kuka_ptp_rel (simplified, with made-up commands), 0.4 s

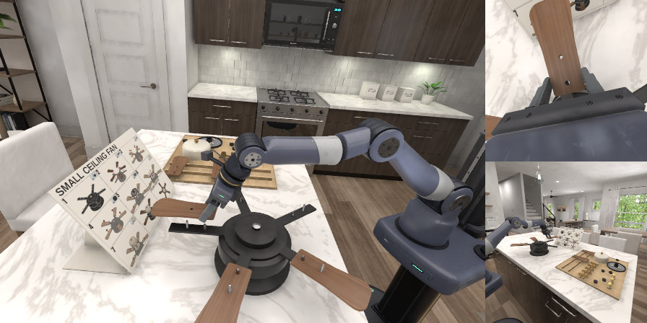R joints 12 64 25 -8 63 18, 794 -178 165, 42 -21 -88, -47 -88 -1, 59. Torso joints 560. Base. Camera 926 344 614, -35 -81 -47, -93 37 7

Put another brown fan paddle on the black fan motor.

PTP_REL {A1 -1.06, A2 2.28, A3 -3.59, A4 0.53, A5 -0.12, A6 -3.12}
GRIP(51.0)
